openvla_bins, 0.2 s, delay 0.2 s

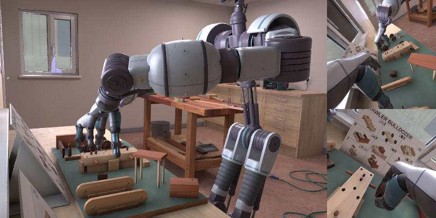R -305 157 1192, -1 99 14, -89 5 -46, 30, tips 22 23 153, 22 91 155, 9 55 79. L -176 111 875, -3 99 16, 60 15 -78, 119, tips 22 14 152, 30 -130 154, 6 -130 154. Base. Camera 437, 3 -99 -15

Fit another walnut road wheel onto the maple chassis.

128 129 128 128 128 128 30 128 128 128 128 128 128 128 128 128 128 128 128 128 128 128 255 128 128 128 128 128 128 128 128 128 128 128 128
